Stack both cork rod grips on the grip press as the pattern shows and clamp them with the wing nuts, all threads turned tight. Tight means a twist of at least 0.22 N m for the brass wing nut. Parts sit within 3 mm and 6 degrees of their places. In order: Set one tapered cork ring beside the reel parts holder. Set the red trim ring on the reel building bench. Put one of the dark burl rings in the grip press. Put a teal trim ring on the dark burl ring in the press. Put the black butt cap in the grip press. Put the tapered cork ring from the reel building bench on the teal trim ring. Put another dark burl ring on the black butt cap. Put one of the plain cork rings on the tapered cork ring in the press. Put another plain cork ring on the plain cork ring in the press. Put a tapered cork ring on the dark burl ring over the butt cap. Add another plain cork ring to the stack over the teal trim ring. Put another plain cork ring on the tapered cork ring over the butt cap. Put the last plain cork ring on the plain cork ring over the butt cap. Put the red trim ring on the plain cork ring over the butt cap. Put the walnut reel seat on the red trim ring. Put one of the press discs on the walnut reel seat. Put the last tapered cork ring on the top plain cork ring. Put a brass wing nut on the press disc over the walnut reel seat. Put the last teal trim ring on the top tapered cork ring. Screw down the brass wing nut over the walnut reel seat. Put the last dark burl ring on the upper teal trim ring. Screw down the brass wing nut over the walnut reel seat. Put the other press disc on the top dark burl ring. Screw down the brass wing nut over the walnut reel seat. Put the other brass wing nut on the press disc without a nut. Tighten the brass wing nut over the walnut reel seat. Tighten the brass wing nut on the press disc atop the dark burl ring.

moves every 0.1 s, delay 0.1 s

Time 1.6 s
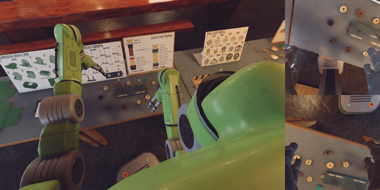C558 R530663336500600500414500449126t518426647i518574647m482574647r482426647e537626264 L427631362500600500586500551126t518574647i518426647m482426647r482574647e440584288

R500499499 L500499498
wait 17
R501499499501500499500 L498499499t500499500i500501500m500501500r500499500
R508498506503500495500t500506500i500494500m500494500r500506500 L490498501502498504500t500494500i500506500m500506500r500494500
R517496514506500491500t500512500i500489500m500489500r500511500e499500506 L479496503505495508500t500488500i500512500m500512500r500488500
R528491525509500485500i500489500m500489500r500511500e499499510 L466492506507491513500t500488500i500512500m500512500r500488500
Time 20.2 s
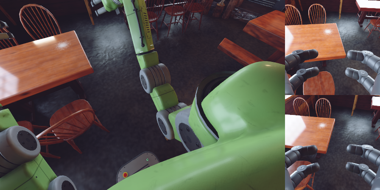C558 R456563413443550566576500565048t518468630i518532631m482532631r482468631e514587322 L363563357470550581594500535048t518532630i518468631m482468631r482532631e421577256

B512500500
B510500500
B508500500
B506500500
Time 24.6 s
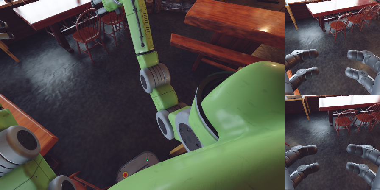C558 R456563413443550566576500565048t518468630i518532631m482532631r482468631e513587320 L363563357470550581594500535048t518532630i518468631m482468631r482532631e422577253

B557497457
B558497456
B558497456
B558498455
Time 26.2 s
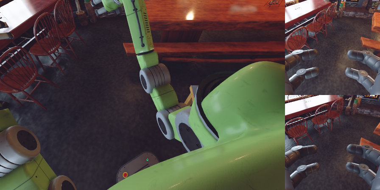C558 R456563413443550565576500565048t518468630i518532631m482532631r482468631e514587320 L363563357470550581594500535048t518532630i518468631m482468631r482532631e422577253

B554498458
B554498459
B552498461
B551498461
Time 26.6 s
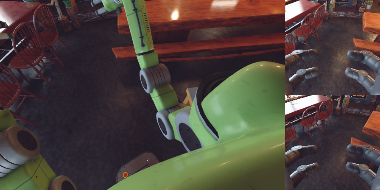C558 R456563413443550566576500565048t518468630i518532631m482532631r482468631e513587320 L363563357469550581594500535048t518532630i518468631m482468631r482532631e422577253

B550498462
B549498463
B548498464
B546499465
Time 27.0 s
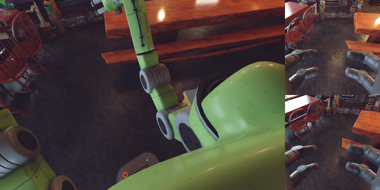C558 R456563413443550565576500565048t518468630i518532631m482532631r482468631e514587320 L363563357470550581594500535048t518532630i518468631m482468631r482532631e422577253

B545499466
B543499467
B541498469
B539499470
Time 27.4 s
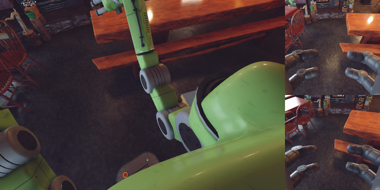C558 R456563413443550565576500565048t518468630i518532631m482532631r482468631e514587322 L363563357470550581594500535048t518532630i518468631m482468631r482532631e421577256

B538499471
B536499472
B534499474
B532499476
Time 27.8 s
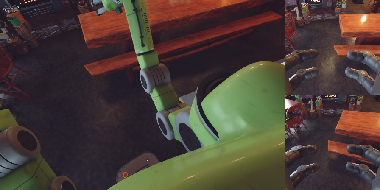C558 R456563413443550565576500565048t518468630i518532631m482532631r482468631e513587321 L363563357470550581594500535048t518532630i518468631m482468631r482532631e421577254

B531499477
B528499479
B526500481
B524500482
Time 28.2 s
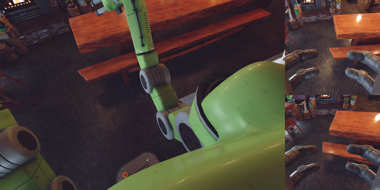C558 R456563412443550565576500565048t518468630i518532631m482532631r482468631e513587321 L363563357470550581594500535048t518532630i518468631m482468631r482532631e421577254

B522500483
B519500485
B517500487
B515499489
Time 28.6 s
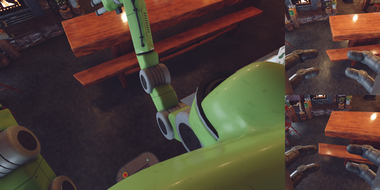C558 R456563412443550565576500565048t518468630i518532631m482532631r482468631e513587321 L363563357470550581594500535048t518532630i518468631m482468631r482532631e421577255

B512499491
B510500493
B508500494
B506500495
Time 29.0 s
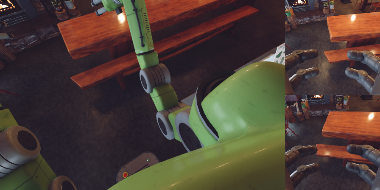C558 R456563412443550565576500565048t518468630i518532631m482532631r482468631e513587321 L363563357469550581594500535048t518532630i518468631m482468631r482532631e421577255

hold
hold
B502500499
B504500497
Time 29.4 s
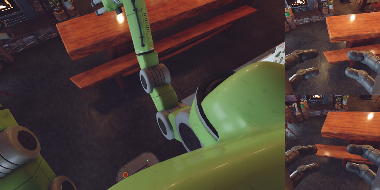C558 R456563412443550565576500565048t518468630i518532631m482532631r482468631e513587322 L363563357470550581594500535048t518532630i518468631m482468631r482532631e421577256

B506500495
B508500493
B512500492
B514500490
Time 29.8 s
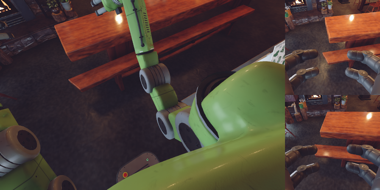C558 R456563413443550566576500565048t518468630i518532631m482532631r482468631e513587323 L363563357470550581594500535048t518532630i518468631m482468631r482532631e421577257

B516500488
B518500486
B520500485
B522500483
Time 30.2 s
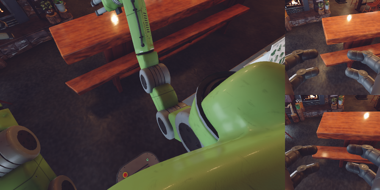C558 R456563413443550566576500565048t518468630i518532631m482532631r482468631e513587322 L363563357470550581594500535048t518532630i518468631m482468631r482532631e421577256

B525499481
B527499480
B529499478
B531500477
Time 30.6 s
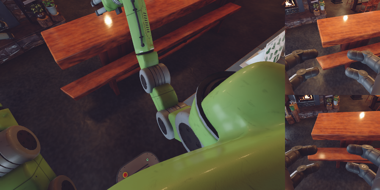C558 R456563413443550566576500565048t518468630i518532631m482532631r482468631e513587322 L363563357470550581594500535048t518532630i518468631m482468631r482532631e421577255

B533500475
B535500474
B537499472
B539499471
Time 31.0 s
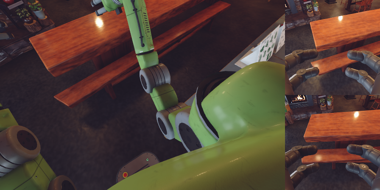C558 R456563413443550566576500565048t518468630i518532631m482532631r482468631e513587321 L363563357470550581594500535048t518532630i518468631m482468631r482532631e421577254

B540499469
B542499468
B544498467
B545498466
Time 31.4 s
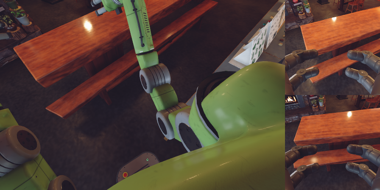C558 R456563413443550566576500565048t518468630i518532631m482532631r482468631e513587321 L363563357470550581594500535048t518532630i518468631m482468631r482532631e421577254

B546499465
B548499463
B550499462
B551498462
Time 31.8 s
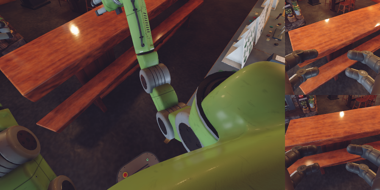C558 R456563413443550566576500565048t518468630i518532631m482532631r482468631e513587321 L363563357470550581594500535048t518532630i518468631m482468631r482532631e422577254

B552498461
B553498460
B554499459
B555498458
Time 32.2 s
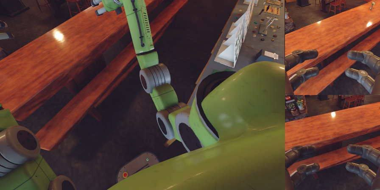C558 R456563413443550565576500565048t518468630i518532631m482532631r482468631e513587320 L363563357470550581594500535048t518532630i518468631m482468631r482532631e422577253

B556498458
B556498458
B557498457
B557498456
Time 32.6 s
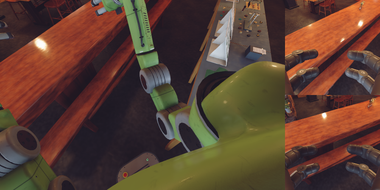C558 R456563413443550566576500565048t518468630i518532631m482532631r482468631e513587320 L363563357470550581594500535048t518532630i518468631m482468631r482532631e422577253

B558498456
B559498456
B559497456
B558498456
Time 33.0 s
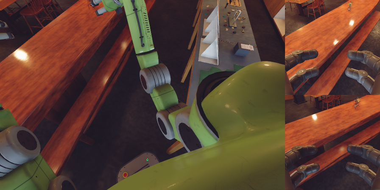C558 R456563413443550566576500565048t518468630i518532631m482532631r482468631e513587320 L363563357470550581594500535048t518532630i518468631m482468631r482532631e422577253

B559498455
B559498455
B558497456
B558498456
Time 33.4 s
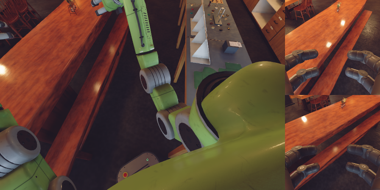C558 R456563413443550566576500565048t518468630i518532631m482532631r482468631e514587320 L363563357470550581594500535048t518532630i518468631m482468631r482532631e422577253

B558498456
B558498456
B557498457
B557498457
